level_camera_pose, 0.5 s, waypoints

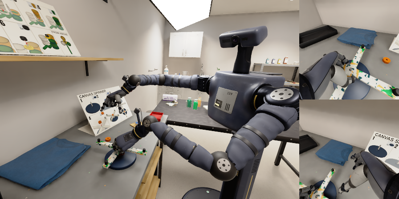R -214 291 747, -11 87 -49, -97 0 22, 72, tips 15 -12 123, 15 106 124, 6 44 74, -10 40 66, -21 39 59. L -137 440 618, -26 86 45, 86 -1 51, 22, tips 15 -21 124, 16 -72 125, 6 -45 62, -10 -42 56, -22 -41 51. Camera 512, 1 28 96, 100 -2 0
R447573437489587451403500522072t500500500i500500500m500500500r500500500l500500500 L466610404474586545586499551022t500500500i500500500m500500500r500500500l500500500

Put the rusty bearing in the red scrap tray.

R447573437489587452402500522071i501500500l500500499 L465597404473585545586500551008t503474493i502528491l501501500
